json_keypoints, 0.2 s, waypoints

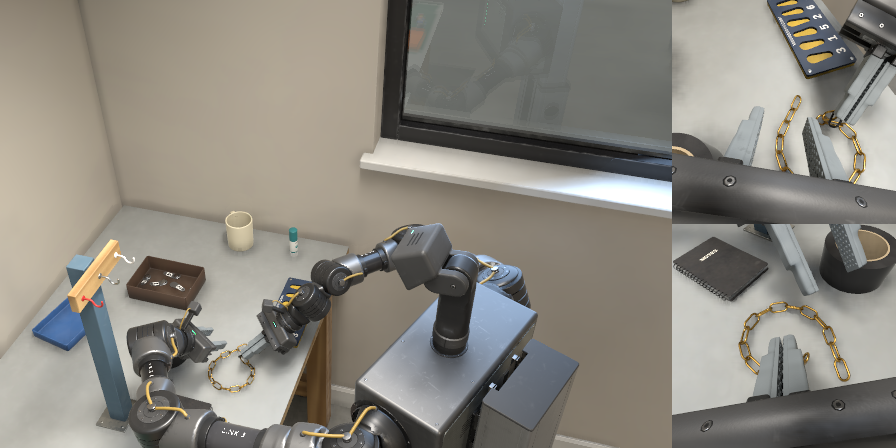R 578 14 862, 43 69 -58, 90 -41 17, 2. L 652 50 895, 5 -77 -63, -98 8 -18, 40. Camera -351 850 2284, 48 -61 -63, -78 -62 1
{"right": {"points": [526.6, -69.0, 932.3, 568.2, 18.4, 860.5, 587.9, 9.3, 864.3]}, "left": {"points": [645.4, 142.6, 970.3, 622.1, 52.2, 889.1, 681.4, 47.2, 900.1]}}

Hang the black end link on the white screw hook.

{"right": {"points": [492.1, -81.8, 931.1, 544.0, 5.3, 866.2, 561.3, -3.3, 871.5]}, "left": {"points": [657.2, 127.2, 961.2, 621.3, 43.1, 877.8, 678.8, 28.5, 889.7]}}
